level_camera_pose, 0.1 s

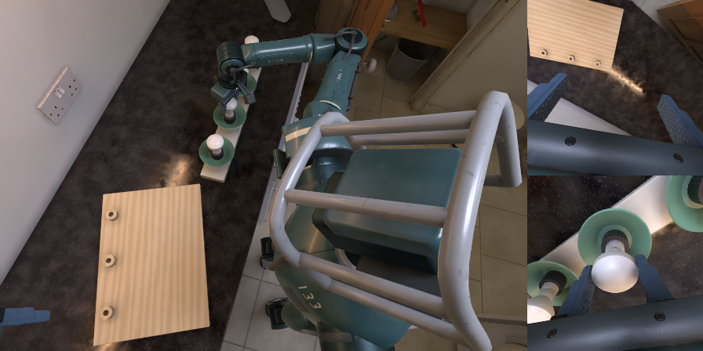R -58 762 561, -7 100 7, -58 2 -82, 49. L -212 358 -79, 0 100 0, 13 0 -99, 110. Base. Camera 903, 6 92 39, 100 -7 0
R486690390493600507442502418049 L447589230500600500513500401110 B500500500

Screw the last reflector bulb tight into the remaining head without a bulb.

R486691390493600507443502418046
